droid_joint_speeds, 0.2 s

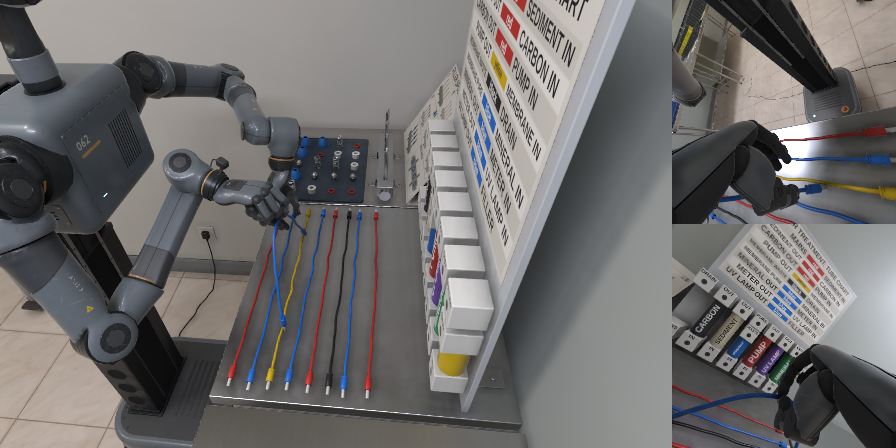R joints 18 19 -62 126 -48 -100 67, 461 -35 220, 56 -14 -82, 79 -21 58, 0, tips 17 36 108, 24 51 109, 6 45 63, -14 43 56. L joints 30 64 -44 131 80 -75 -85, 432 132 89, 44 -3 -90, 72 61 33, 29, tips 17 -24 123, 26 -69 125, 6 -70 125, -15 -70 121. Torso joints 769. Base. Camera 667 -664 791, -10 74 -67, 99 11 -3

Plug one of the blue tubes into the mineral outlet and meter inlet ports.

[-0.01, 0.01, 0.00, 0.01, 0.00, 0.01, 0.00, 1.00, 0.000, 0.000, 0.000, 0.000, 0.000, 0.000, 0.000, 0.000, 0.000, 0.000, 0.000, 0.000, -0.10, -0.11, -0.17, -0.33, -0.23, 0.23, -0.36, 0.70, 0.000, 0.000, 0.000, 0.000, 0.000, 0.000, 0.000, 0.000, 0.000, 0.000, 0.000, 0.000, 0.000, 0.000, 0.000, 0.00]
